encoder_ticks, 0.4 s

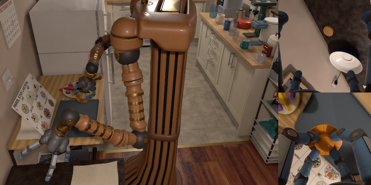R joints 33 59 -113 130 32 -109 -1, 474 -53 146, 38 -18 -91, -11 97 -23, 42, tips 0 -30 178, 30 0 178, 0 31 178, -31 0 178. L joints -50 -23 101 132 41 -101 8, 413 627 245, 52 12 -85, -69 -53 -50, 195, tips 0 110 179, 110 0 179, 0 -110 179, -110 0 179. Torso joints 542. Base. Camera -169 1426 1192, 13 -83 -55, -99 -16 0
2429,2720,765,3529,2407,813,2031,42,0,-30,178,30,0,178,0,31,178,-31,0,178,1484,1782,3201,3555,2511,897,2142,195,0,110,179,110,0,179,0,-110,179,-110,0,179,542,0,0,2048

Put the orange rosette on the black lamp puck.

2454,2872,704,3522,2460,832,1820,27,0,-16,172,9,0,168,0,11,169,-10,0,168,1484,1782,3200,3555,2511,896,2142,195,0,110,179,110,0,179,0,-110,179,-110,0,179,542,0,0,2048
